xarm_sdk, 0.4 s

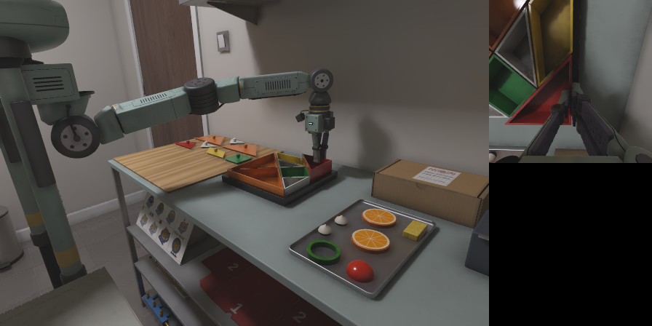R 799 -402 63, 0 -1 -100, 100 -8 0, 3. Base. Camera -12 -836 369, 68 65 -33, 67 -74 -6
arm.set_servo_cartesian([799.0, -402.1, 62.9, -180.0, 0.4, 85.2])
arm.set_gripper_position(20)
base.move(0.0, 0.0, 0.0)

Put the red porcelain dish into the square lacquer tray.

arm.set_servo_cartesian([799.6, -402.2, 45.4, -179.9, 0.5, 85.2])
arm.set_gripper_position(0)
